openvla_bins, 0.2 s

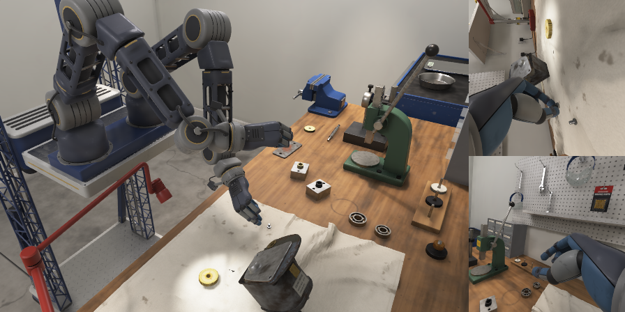R 112 -40 845, 59 19 78, 80 -21 -55, 8, tips 12 24 105, 13 54 105, 5 37 62, -8 34 55. L 61 167 965, 67 71 23, 11 -39 91, 0, tips 13 -32 104, 14 -46 105, 5 -37 55, -8 -35 49. Camera 704, -1 -84 -54

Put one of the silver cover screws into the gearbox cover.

129 129 132 151 133 134 28 128 128 128 128 128 128 128 128 128 128 128 128 136 114 123 100 121 138 1 128 128 128 128 128 128 128 128 128 128 128 128
